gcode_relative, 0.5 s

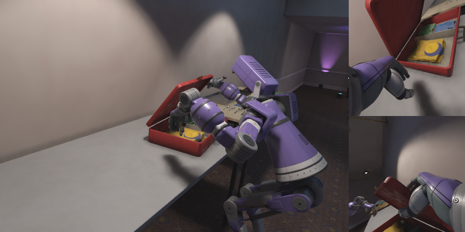R 598 -99 297, -44 86 -27, 68 51 52, 50, tips 15 14 124, 21 79 126, 4 79 125, -13 80 122. L 326 465 168, 0 0 -100, -91 41 0, 35, tips 15 -22 124, 21 -71 125, 4 -72 125, -13 -72 122. Base. Camera -375 1321 604, 62 -72 -31, -74 -67 9

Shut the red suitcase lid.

T1 G91 G1 X-39.2 Y-8.9 Z-31.1 A-2.9 B-14.1 C4.2 S50.0
T2 G91 G1 X0.0 Y0.0 Z0.0 A0.0 B0.0 C0.0 S34.4
